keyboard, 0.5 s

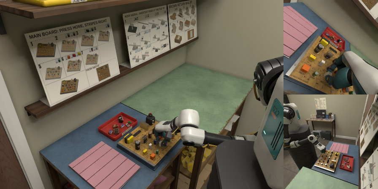R 93 688 715, -4 100 6, -73 -7 68, 0, tips 15 37 124, 17 56 126, 6 45 62, -10 43 56, -22 42 50. Base. Camera 735, 0 52 86, 100 -1 0

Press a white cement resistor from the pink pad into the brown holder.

> d6 f15 thumb 1 -1 -1
